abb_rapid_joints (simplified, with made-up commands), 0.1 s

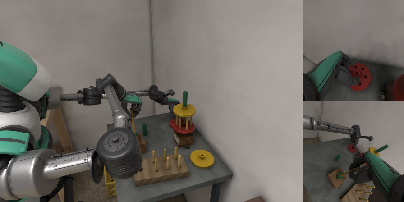R joints 110 23 -83 111 -115 83 -111, 483 63 213, 1 0 -100, 94 33 1, 4, tips 15 37 124, 24 54 125, 6 56 125, -10 41 58, -22 41 52. L joints 81 21 -61 51 41 -53 69, 789 162 62, 21 -37 -91, -87 -50 0, 26, tips 15 -18 124, 15 -75 125, 6 -44 74, -10 -41 66, -21 -39 60. Torso joints 172. Base. Camera 296 -659 687, 32 81 -48, 92 -39 -4
T_ROB_R: MoveAbsJ [109.6,23.5,-82.6,110.8,-115.2,83.2,-111.3], v10, fine, tool0;
T_ROB_R: g_MoveTo 3.6;
T_ROB_R: Set_thumb [15.4,36.7,123.7];
T_ROB_R: Set_index [23.7,54.4,125.1];
T_ROB_R: Set_middle [6.2,56.2,124.8];
T_ROB_R: Set_ring [-10.4,41.5,57.8];
T_ROB_R: Set_little [-21.6,41.5,52.2];
T_ROB_L: MoveAbsJ [81.1,21.1,-61.1,50.6,40.8,-53.4,68.7], v10, fine, tool0;
T_ROB_L: g_MoveTo 25.9;
T_ROB_L: Set_thumb [15.3,-18.4,124.4];
T_ROB_L: Set_index [15.1,-74.9,124.9];
T_ROB_L: Set_middle [6.2,-43.7,74.1];
T_ROB_L: Set_ring [-9.6,-40.7,66.1];
T_ROB_L: Set_little [-20.7,-38.8,59.7];
Set_torso [172.4];
Set_base [0.0,0.0,0.0];

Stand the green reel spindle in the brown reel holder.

T_ROB_R: MoveAbsJ [109.6,23.3,-82.5,110.4,-115.1,83.1,-111.5], v20, fine, tool0;
T_ROB_R: g_MoveTo 1.4;
T_ROB_R: Set_thumb [14.4,36.7,123.7];
T_ROB_R: Set_index [23.7,53.4,125.1];
T_ROB_R: Set_middle [6.2,55.2,124.8];
T_ROB_R: Set_ring [-9.7,41.0,58.4];
T_ROB_R: Set_little [-20.8,40.7,52.7];
T_ROB_L: MoveAbsJ [80.7,20.0,-61.2,48.6,40.5,-52.0,68.3], v80, fine, tool0;
T_ROB_L: g_MoveTo 26.4;
T_ROB_L: Set_index [15.0,-74.9,124.9];
T_ROB_L: Set_middle [6.1,-43.7,73.6];
T_ROB_L: Set_ring [-9.7,-40.8,66.2];
T_ROB_L: Set_little [-20.4,-38.8,59.8];
Set_base [-0.1,0.1,0.0];
